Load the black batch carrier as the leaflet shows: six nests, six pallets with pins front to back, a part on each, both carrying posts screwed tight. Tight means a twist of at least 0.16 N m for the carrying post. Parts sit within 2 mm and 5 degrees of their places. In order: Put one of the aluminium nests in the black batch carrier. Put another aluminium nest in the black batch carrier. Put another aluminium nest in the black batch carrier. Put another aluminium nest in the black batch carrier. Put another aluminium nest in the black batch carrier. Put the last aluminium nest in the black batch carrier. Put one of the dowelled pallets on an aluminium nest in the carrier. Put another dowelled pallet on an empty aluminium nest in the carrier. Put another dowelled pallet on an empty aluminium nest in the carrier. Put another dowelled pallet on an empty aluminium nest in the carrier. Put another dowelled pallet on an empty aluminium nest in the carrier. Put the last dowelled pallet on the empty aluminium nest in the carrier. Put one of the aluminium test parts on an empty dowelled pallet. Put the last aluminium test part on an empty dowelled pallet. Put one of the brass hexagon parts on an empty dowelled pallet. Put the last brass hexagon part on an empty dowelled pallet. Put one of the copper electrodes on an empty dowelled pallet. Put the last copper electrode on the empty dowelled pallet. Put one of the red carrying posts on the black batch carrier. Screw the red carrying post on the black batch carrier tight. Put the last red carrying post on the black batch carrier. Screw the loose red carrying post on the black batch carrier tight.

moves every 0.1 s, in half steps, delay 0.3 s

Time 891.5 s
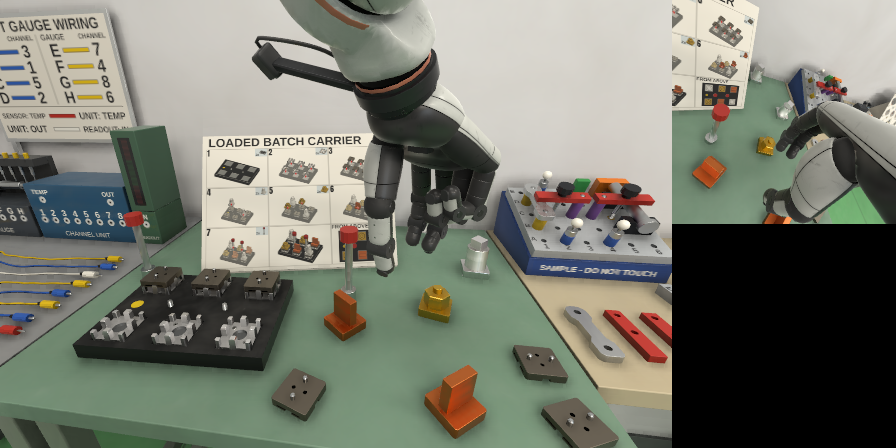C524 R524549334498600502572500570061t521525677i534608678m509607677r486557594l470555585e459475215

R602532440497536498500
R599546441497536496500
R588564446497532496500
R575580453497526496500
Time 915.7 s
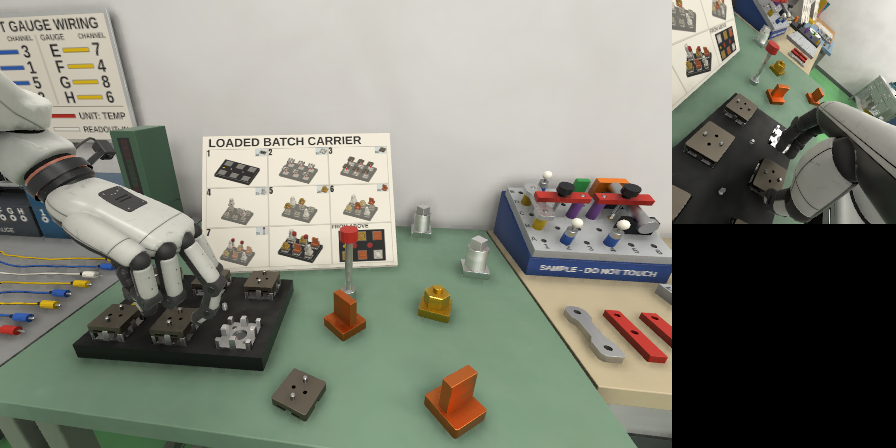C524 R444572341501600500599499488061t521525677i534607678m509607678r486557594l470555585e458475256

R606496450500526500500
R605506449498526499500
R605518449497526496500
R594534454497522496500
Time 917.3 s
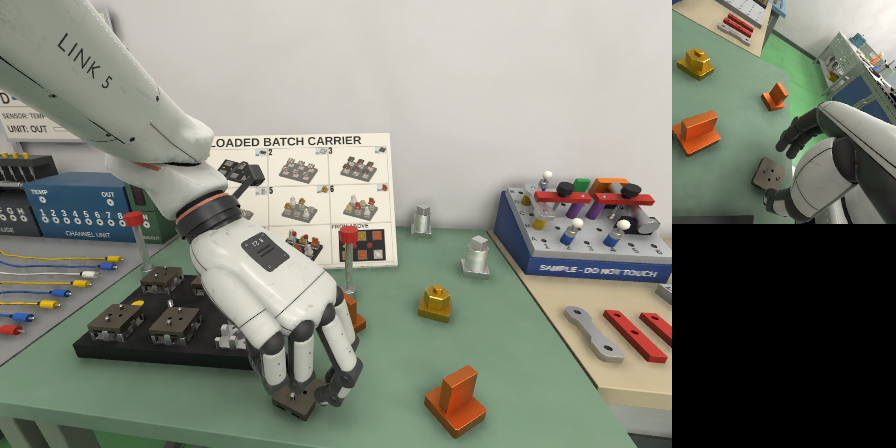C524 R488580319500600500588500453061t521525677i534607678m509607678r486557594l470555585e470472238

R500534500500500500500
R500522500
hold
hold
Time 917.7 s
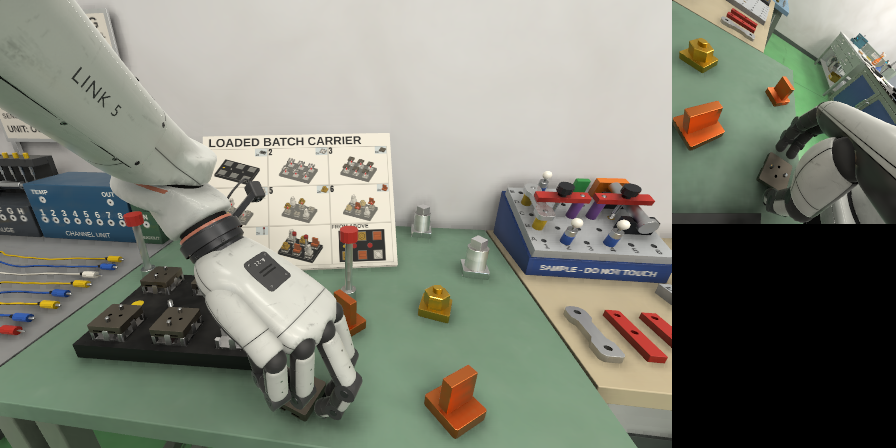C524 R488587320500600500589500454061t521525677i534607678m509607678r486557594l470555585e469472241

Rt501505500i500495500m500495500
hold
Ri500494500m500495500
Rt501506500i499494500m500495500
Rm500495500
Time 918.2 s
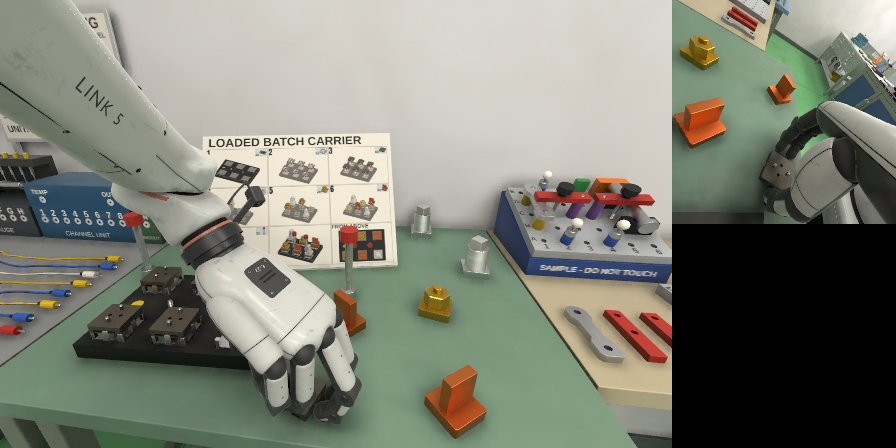C524 R488588320500600500589500454059t521526677i534606678m509605678r486557594l470555585e469472242

Rt501506500i500494500m501500500
Rt501506500i500494500m500502500
Rt500507500i500493500
Rt500502500i500493500
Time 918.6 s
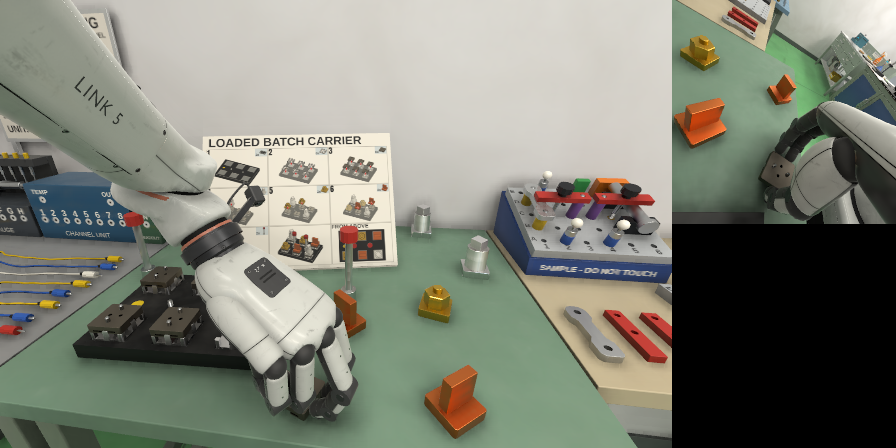C524 R488588320500600500589500454051t521529677i534602678m509600678r486557594l470555585e469472242

Rt501507499i499496499m500497500
Rt501514497i499493498m500494498r500500497l500501497
Rt502522495i499490497m500491497r500500496l501500496
Rt502522495i499489497m500492497r500500496l501501496
Ri499488497r500500496l501501496
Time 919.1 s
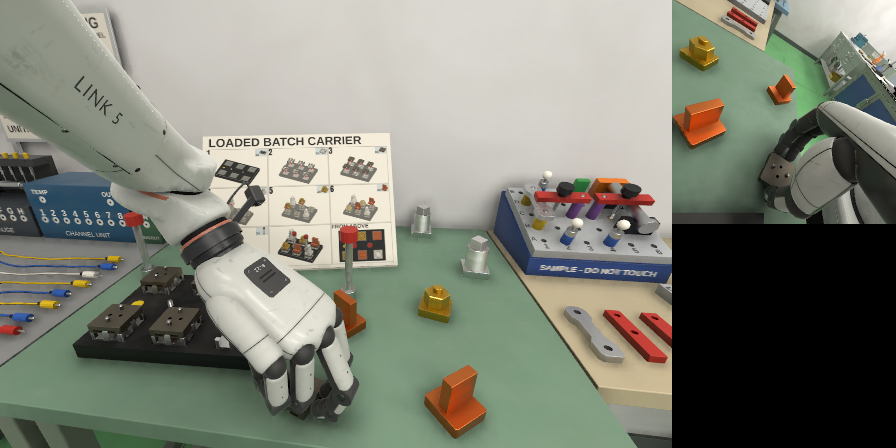C524 R488588320500600500589500454050t521529677i534599679m509602678r486557594l470555585e469472242

Rr500500496
R501498498r500501496l501501497
R501482498r500501496l500501497
R497456501500498500500
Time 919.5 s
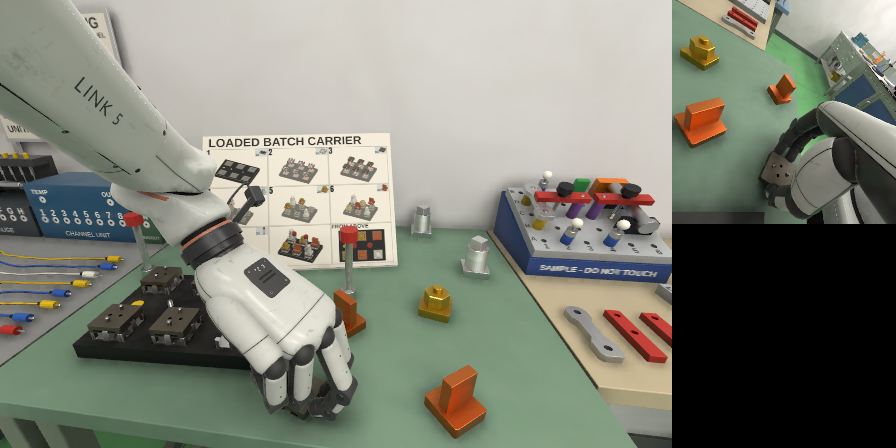C524 R488588320500600501589500454046t521532677i534599678m509599677r486557589l470556580e469472242

R493430505500496500500r500501496l500501497
R478426520500488500500
R455432539500478500500r499501497l500501497
R436456553498470499500
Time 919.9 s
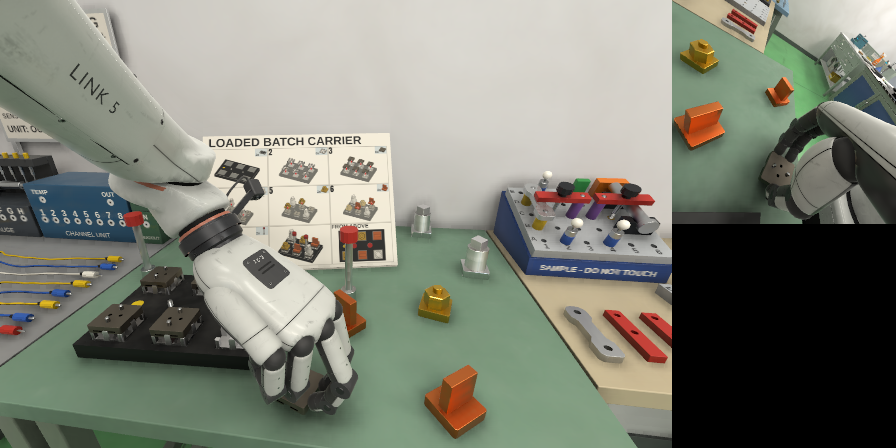C524 R488584320500600500589500454045t521532677i534599678m509599677r486558584l470558576e469472239

R426482562498464499500r499502498
R429502561500464500500
R438514553501468503500
R456520537503478504500
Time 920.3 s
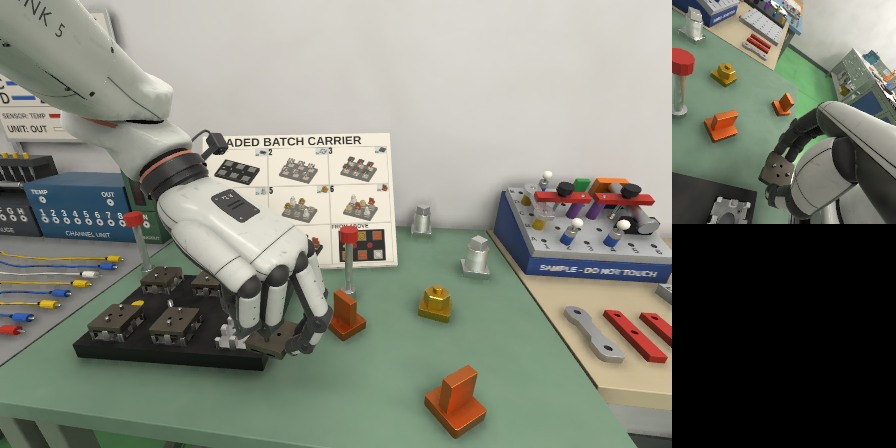C524 R479570327500600500595500468045t521532677i534599678m509599677r486559581l469559573e469472239

R480524516503490504500
R496518503
R503508499
R503500499502500501500
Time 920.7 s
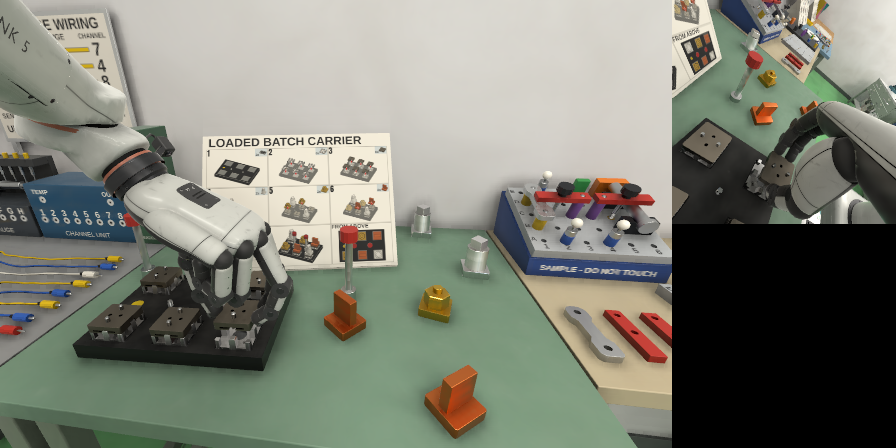C524 R465573339501600499600499491045t521532677i534599678m509599677r485560580l469559572e466473248

hold
hold
R500500500
R501504503500502500500
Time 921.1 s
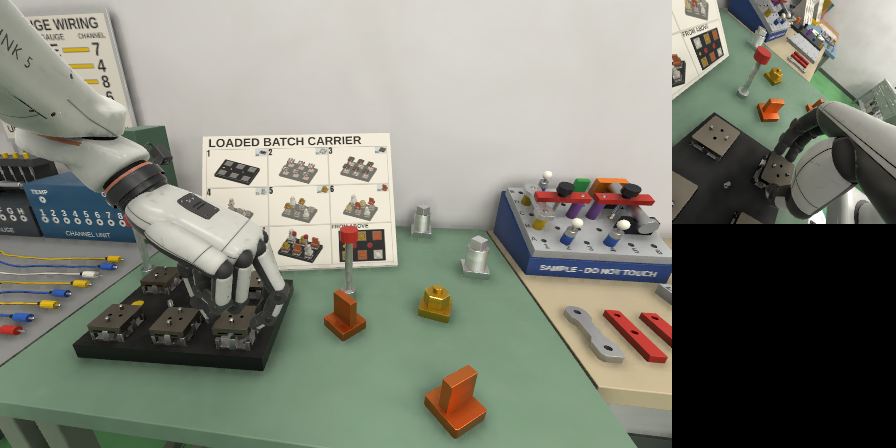C524 R465575339500600500600500492045t521532677i534599678m509599677r485560580l469559572e466473248

R502506501
R501504498
R501506498
R501508498
R501506498
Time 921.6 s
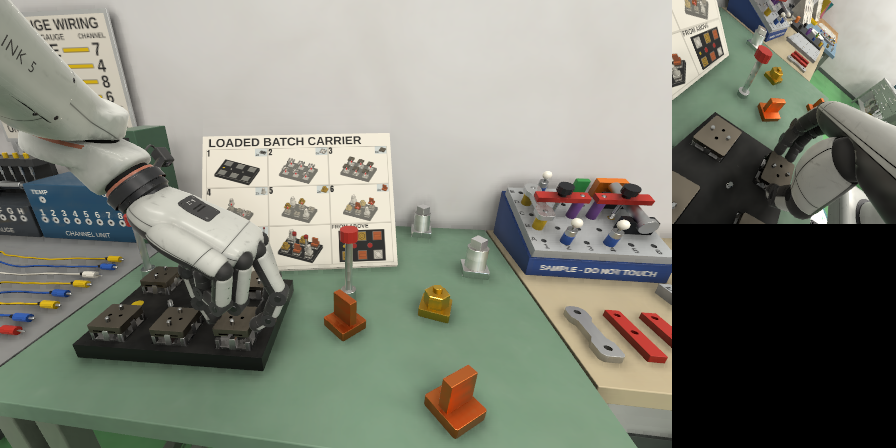C524 R465576340500600500600500491045t521532677i534599678m509599677r485560580l469559572e465473249

Rt503521496m499492498r500501499
hold
hold
Rt502510498i499494499m500496499
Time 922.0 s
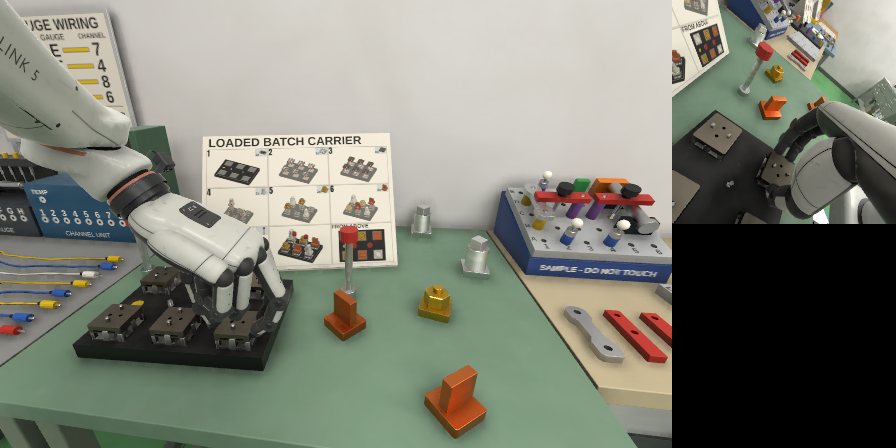C524 R465578340500600500600500491045t521532677i534599678m509599677r485560580l469559572e465473249

R500498500t500499500i500499500m501500500r500499500
R500496500i500501500m500501500
R501494498t500498500i500501500m500501500
Rt500498500i500502500m500502500
Rt500497500i500502500m500502500r500501500
Rt500494500i500506500m500506500r500499505l501498505
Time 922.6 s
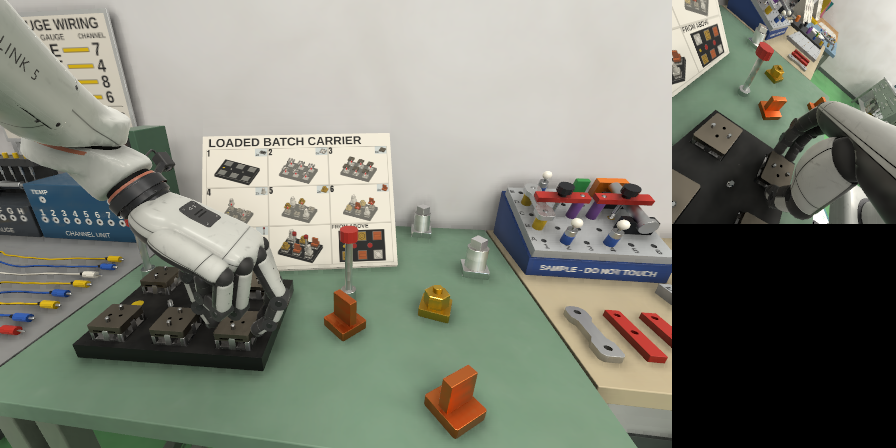C524 R464577340500600500600500491049t521531677i534601678m509601678r486560580l469559572e465473249

Rt500496500l500498505
Ri499504500r500498509l501497505
R503496499l501499506
R503484499t501500500r500499506l501499506
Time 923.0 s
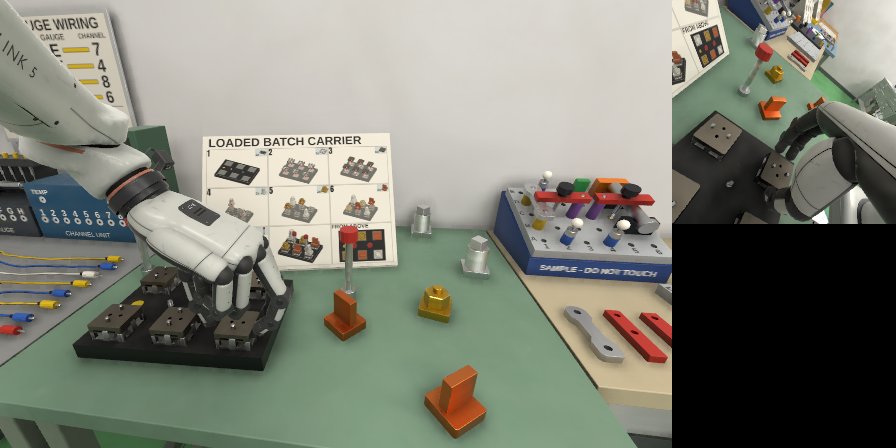C524 R464577340500600500600500491060t521526677i534607678m509607678r486559584l469557576e465473249

R505470498l500500505
R530456501503498499500r500500503
R561450502504496500500r500500502
R589458504507496499500r500500502l501500501
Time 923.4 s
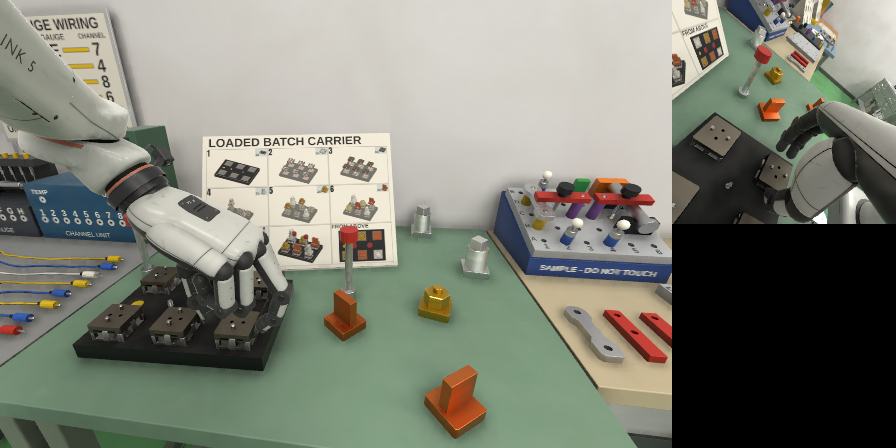C524 R465575340500600500600500491061t521525677i534608678m509608678r486557591l470556582e465473248

R610470509510494499500
R617478515510492499500
R619484521513492498500
R620490528514494496500
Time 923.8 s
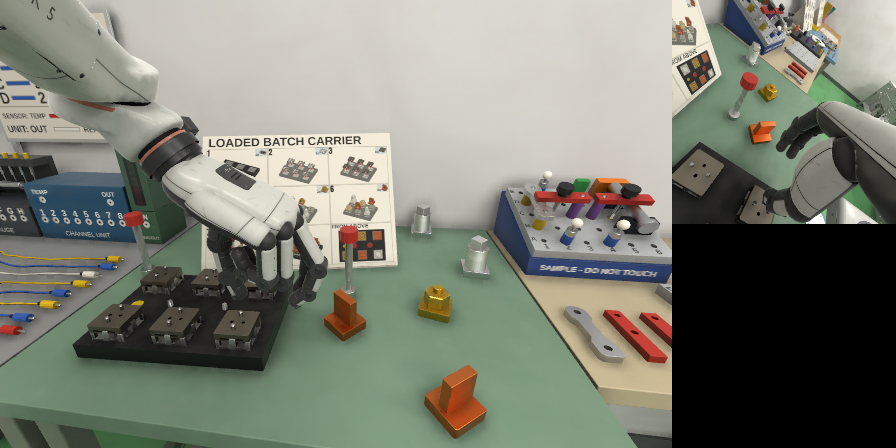C524 R479566341500600504600501494061t521525677i534608678m509608678r486557593l470556584e469472241

R618492534514492496500
R614496546514492496500
R609496552515492497500
R604498560515492497500
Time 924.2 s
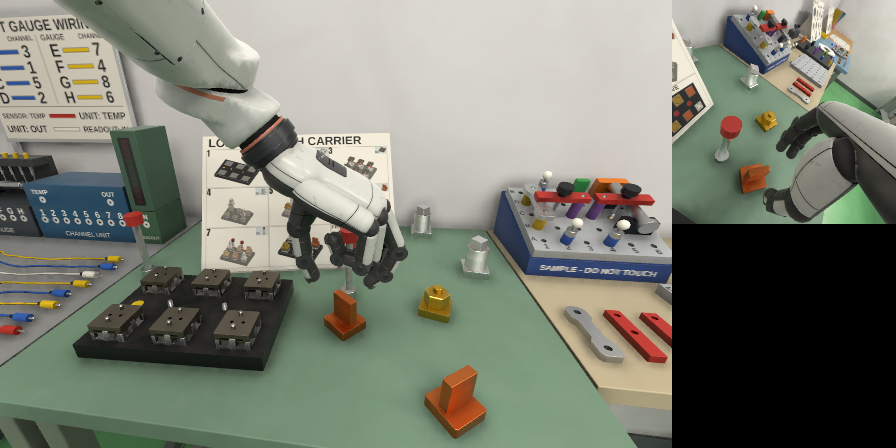C524 R505563347498599512600502500061t521525677i534608678m509608678r486557594l470556585e470472234

R599500569516492495500
R588500579517492498500
R581500589517492498500
R573500598517492498500
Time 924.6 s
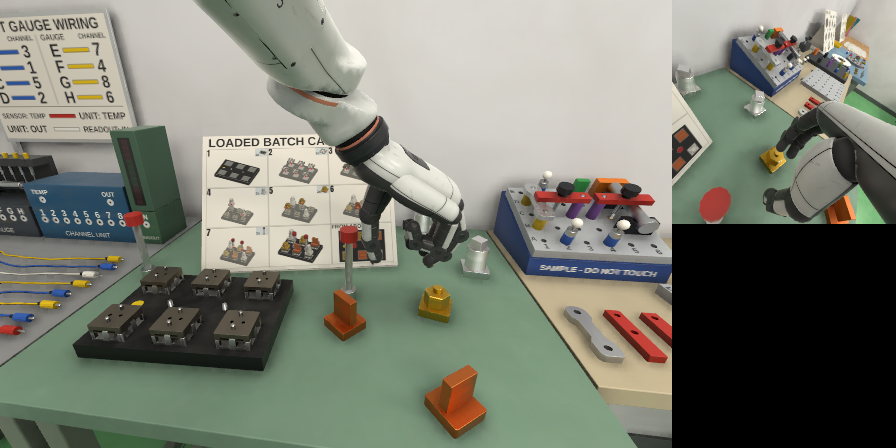C524 R529562360496598521600502508061t521525677i533608678m509608678r486557594l470556585e471472242

R562500601517492498500
R554500608517492498500
R544500610516492500500
R536502616516492500500
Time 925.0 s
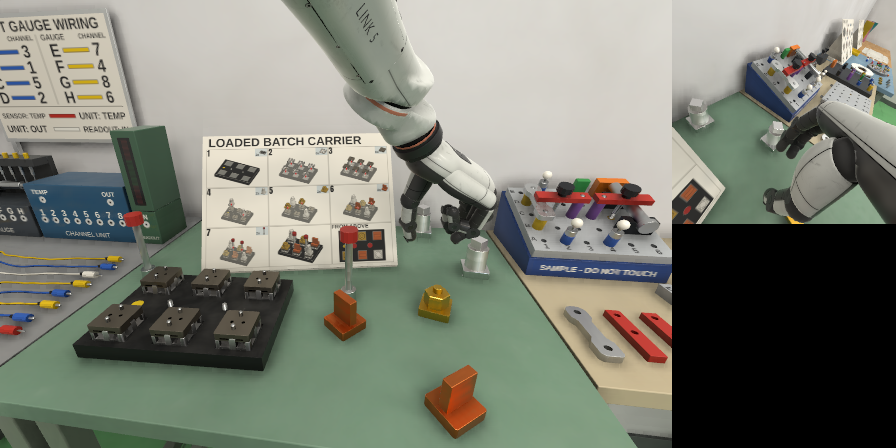C524 R547563384493595531599502516061t521525677i533608678m509608678r486557594l470556585e480476262

R528502619516492500500
R520504619515492502500
R514506618515494502500
R507508610513494501500
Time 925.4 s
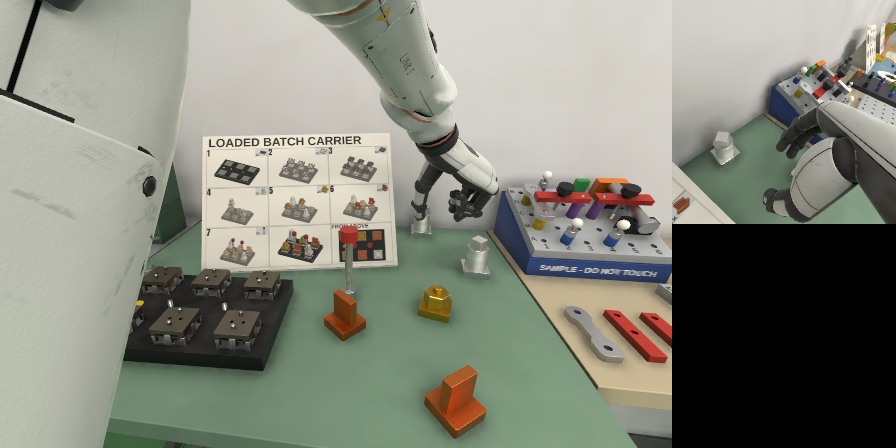C524 R555563406490592538598502522061t521525677i533608678m509608678r486557594l470556585e487482275

R501510601513494501500
R499512571
R497512542507500499500
R496506519507500499500
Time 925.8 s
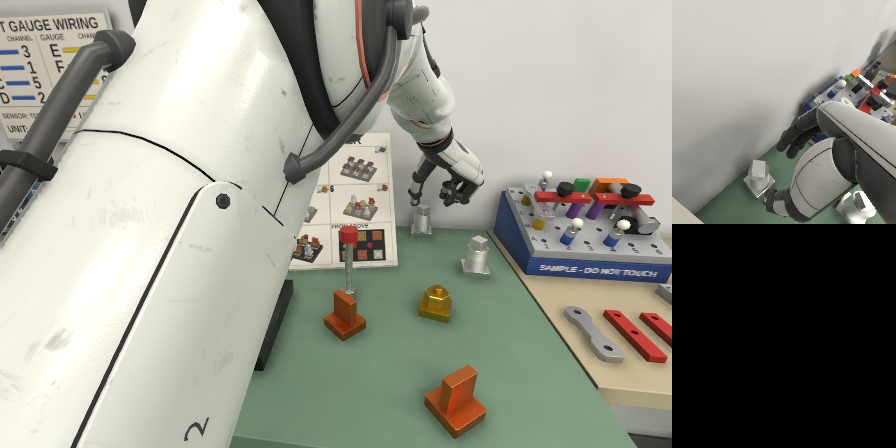C524 R558564431486589544596502528061t521525677i534608678m509608678r486557594l470556585e494496293

hold
hold
hold
hold
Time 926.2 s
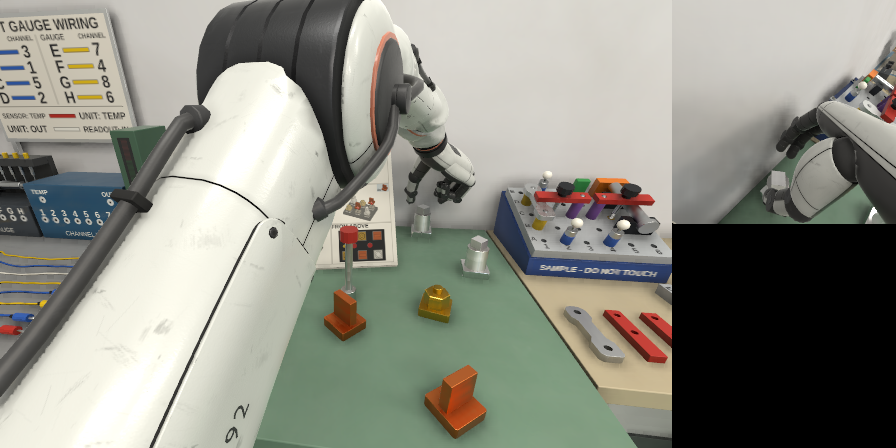C524 R558566439485587547596501528061t521525677i533608678m509608678r486557594l470556585e496504300

hold
R496496500
hold
hold
hold
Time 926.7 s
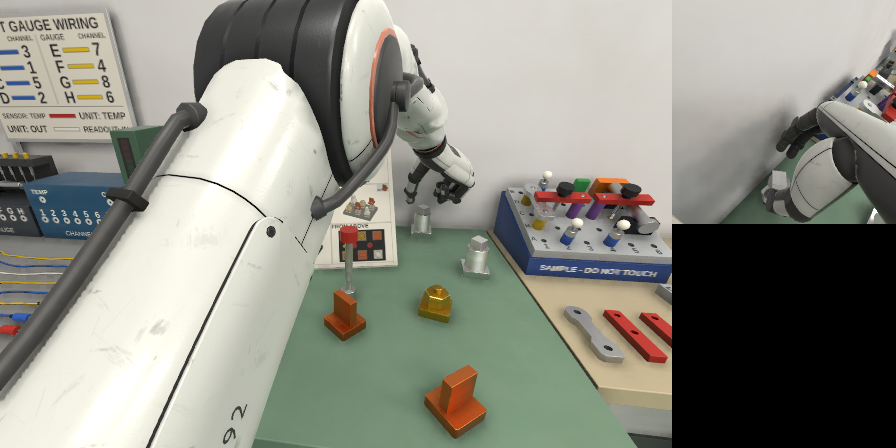C524 R557567439485587548596501528061t521525677i533608678m509608678r486557594l470556585e496504300

R499514497t500502500i500498500
R498530495498500499500t500507499i500496499m500497499r500500499l500500499
R498548495t500503500i500497500m500498500r500499500l500500501
R497556496t500504500i500497500m500498500r500500499l500500499
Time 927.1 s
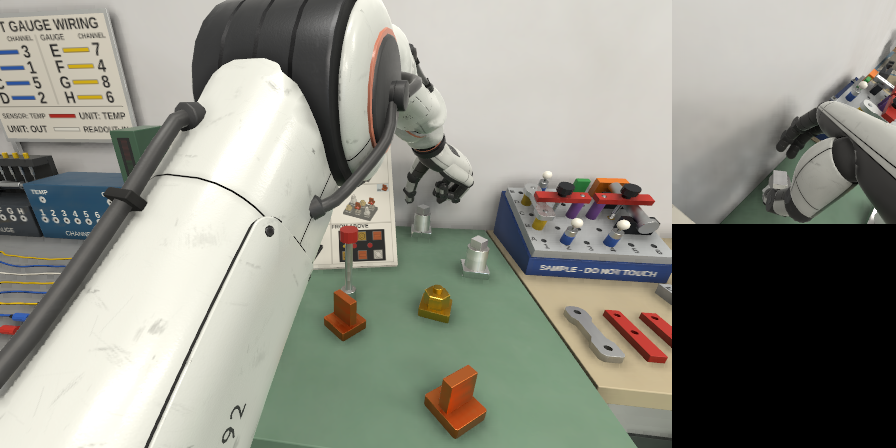C524 R557566440485586548596501528061t521525677i533608678m509608678r486557594l470556585e496504300

R499552497t500510498i500494499m500495499r500501497l500501497
R499538497t500499500i500499500m500499500r500500501l501500500
R501516498i500502500r500500502
Rl500499502
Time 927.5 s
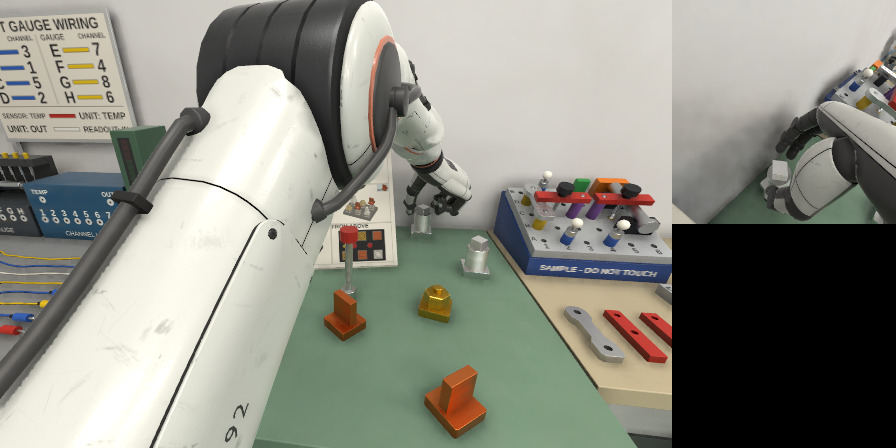C524 R557576439485587547596501528054t522530677i533604678m509606678r486557593l470555585e496505301

hold
hold
hold
hold
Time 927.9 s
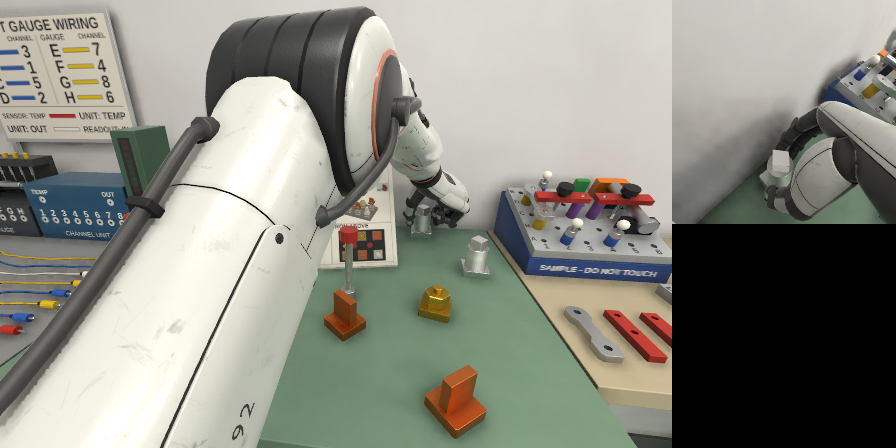C524 R557582439485587547596501528053t521530676i533604678m509604677r486557594l470555585e497506302

Rt500506500i500495500m500496500
hold
Rm500496500
Rt500504500i500495500m500496500
Rt500504500m500496500
Rt500504500i500495500m500496500
